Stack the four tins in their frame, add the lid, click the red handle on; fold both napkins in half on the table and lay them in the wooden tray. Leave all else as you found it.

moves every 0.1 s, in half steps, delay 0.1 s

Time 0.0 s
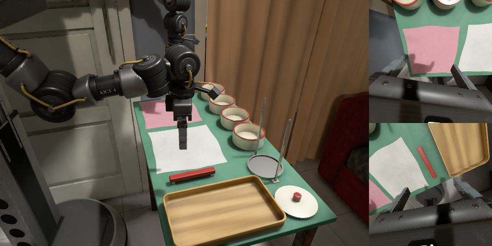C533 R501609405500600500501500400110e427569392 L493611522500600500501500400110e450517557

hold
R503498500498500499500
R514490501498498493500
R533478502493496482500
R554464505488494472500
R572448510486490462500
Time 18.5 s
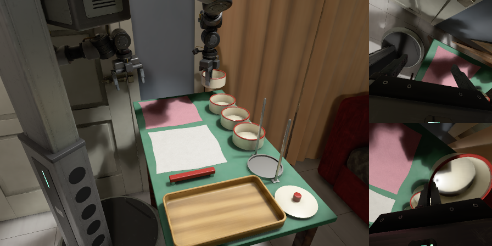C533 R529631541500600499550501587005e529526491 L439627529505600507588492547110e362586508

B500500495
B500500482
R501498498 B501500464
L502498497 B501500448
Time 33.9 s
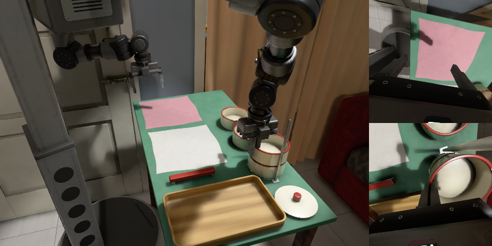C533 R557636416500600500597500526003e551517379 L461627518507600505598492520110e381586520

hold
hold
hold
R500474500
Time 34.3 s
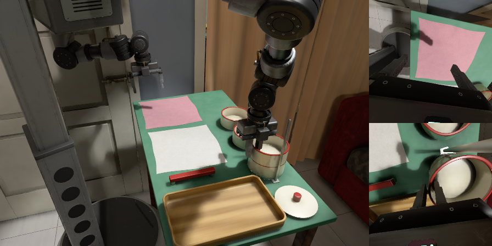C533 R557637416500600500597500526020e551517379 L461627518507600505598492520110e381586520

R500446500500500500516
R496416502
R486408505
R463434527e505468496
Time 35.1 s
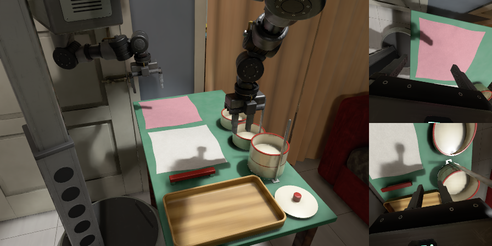C533 R547620428500600500597500526036e553509380 L461627518507600505598492520110e381586520

R487518612
R488518611
R488518611
R488518611e491520610
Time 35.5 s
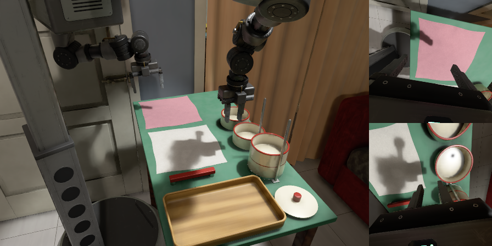C533 R544624451499600500597501526036e556515402 L461627518507600505598492520110e381586520

R489520613
R490518609
R490516602
R493516581
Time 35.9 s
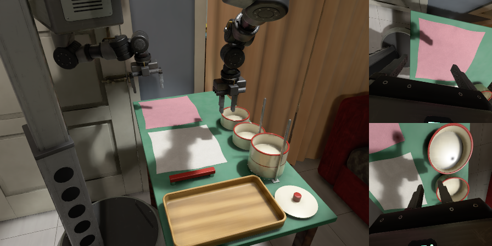C533 R542628473499600500597501526036e553519424 L461627518507600505598492520110e381586520

R495516561
R496522536
R498526523
R500520510
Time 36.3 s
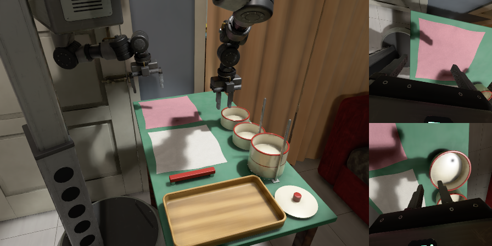C533 R541632484499600500597501526036e548523436 L461627518507600505598492520110e381586520

hold
hold
hold
hold
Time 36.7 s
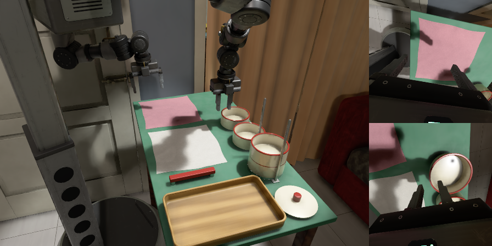C533 R541633485500600500597500526036e546525438 L461627518507600505598492520110e381586520

R501522498
R500544497
R497552498
R499544502
R500538500
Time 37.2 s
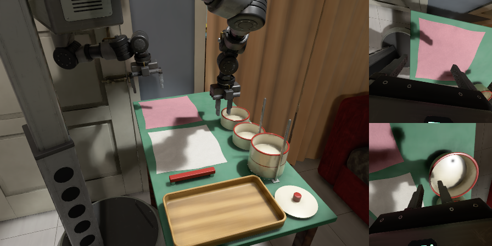C533 R541640485499600500597501526036e544530439 L461627518507600505598492520110e381586520

R500534500501500498464e486518512
R500530500
R500528500
R500518500
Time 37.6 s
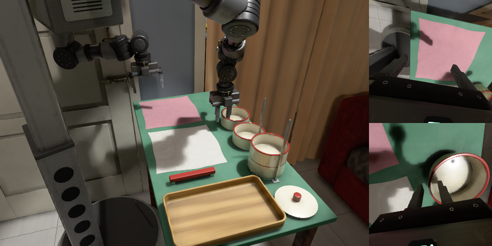C533 R541647485500600500597500526036e541534441 L461627518507600505598492520110e381586520

hold
R500500500
hold
hold
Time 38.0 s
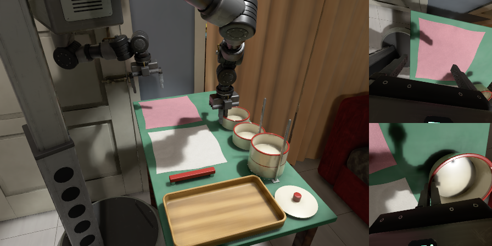C533 R541650485500600500597500526004e539536442 L461627518507600505598492520110e381586520

hold
hold
R500470500
R500440500
R502404501
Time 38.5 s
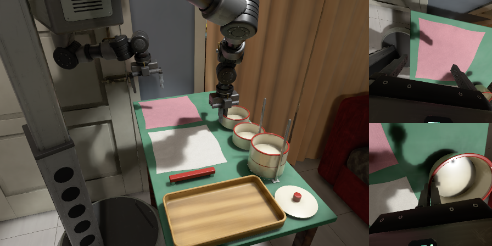C533 R541646485500600500597500526004e540535441 L461627518507600505598492520110e381586520

R501390496
R503380485e544414470
R507384470e541416461
R513392448
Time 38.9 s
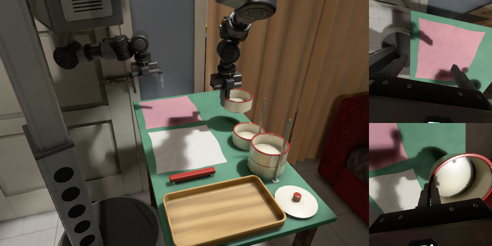C533 R541625483501600501597499526004e549521435 L461627518507600505598492520110e381586520

R516402430499500502500
R519410417
R519416413
R521418411
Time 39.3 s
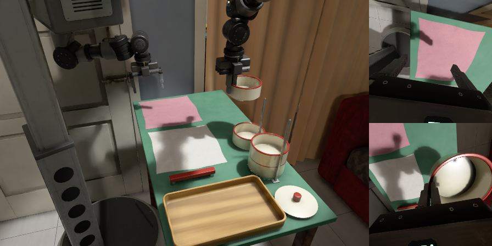C533 R545605469500600500597500526004e556507420 L461627518507600505598492520110e381586520

R521420411e509440403
R520424408e502440400
R522428402
R524448396
